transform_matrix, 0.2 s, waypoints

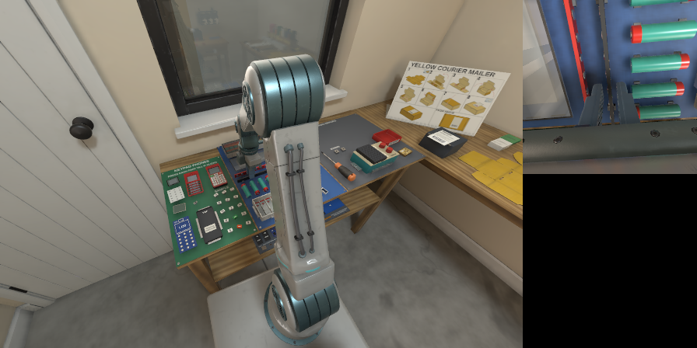R 511 -35 30, 0 0 -100, -100 -8 0, 16. Base. Camera -2 121 586, 64 -25 -72, -37 -93 0
matrix: 0.079 -0.997 0.001 0.511 -0.997 -0.079 0.003 -0.035 -0.003 -0.001 -1.000 0.030; gripper: 0.016
base: 0.000 0.000 0.000

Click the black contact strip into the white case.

matrix: 0.087 -0.996 -0.001 0.511 -0.996 -0.087 -0.004 -0.034 0.004 0.001 -1.000 0.023
base: 0.000 0.000 0.001
